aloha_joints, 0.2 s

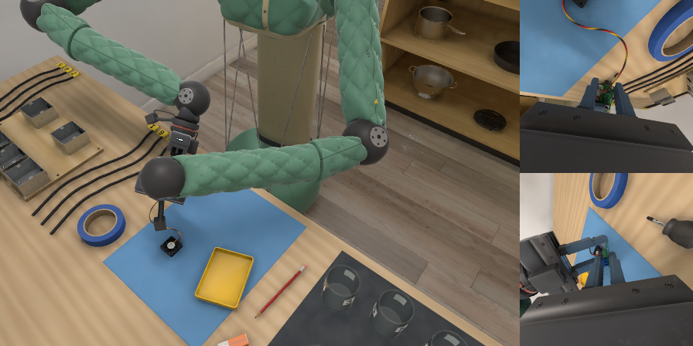R joints 77 22 -100 110 -155 80 -22, 765 93 99, 73 7 -68, -57 -49 -66, 12. L joints 51 30 -50 87 -94 97 66, 798 92 78, -29 -44 -85, 37 -87 33, 29. Torso joints 708. Camera 1195 587 847, -57 -31 -76, -48 88 0
[0.888, 0.518, -0.876, 1.527, -1.633, 1.690, 1.149, 0.26, 1.351, 0.389, -1.742, 1.929, -2.704, 1.404, -0.387, 0.11, 0.708]

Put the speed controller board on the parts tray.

[0.887, 0.519, -0.875, 1.527, -1.631, 1.689, 1.148, 0.00, 1.352, 0.388, -1.742, 1.929, -2.701, 1.404, -0.389, 0.29, 0.708]
